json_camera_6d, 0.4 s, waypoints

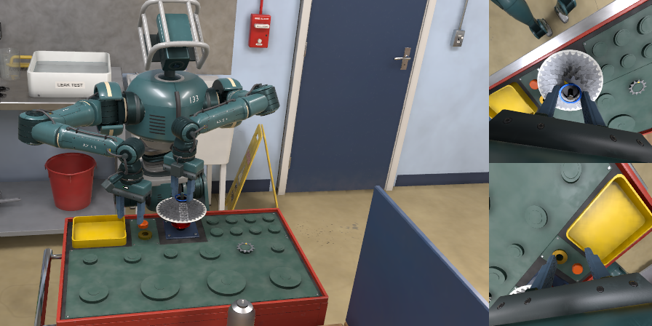R -327 154 1596, -9 90 43, -92 -24 30, 54. L -184 93 1643, -9 90 43, 89 26 -37, 41. Base. Camera 1898, 9 -90 -43
{"right": {"position": [-0.327, 0.154, 1.596], "rotation": [-0.375, 0.369, -0.850, -0.922, -0.241, 0.303], "gripper": 0.054}, "left": {"position": [-0.184, 0.093, 1.643], "rotation": [0.450, -0.349, 0.822, 0.889, 0.264, -0.374], "gripper": 0.041}, "base": [0.000, 0.000, 0.000]}

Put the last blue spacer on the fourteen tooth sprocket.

{"right": {"position": [-0.327, 0.154, 1.596], "rotation": [-0.375, 0.369, -0.850, -0.922, -0.241, 0.303], "gripper": 0.054}, "left": {"position": [-0.184, 0.097, 1.646], "rotation": [0.449, -0.349, 0.822, 0.889, 0.264, -0.374], "gripper": 0.032}, "base": [0.000, 0.000, 0.000]}
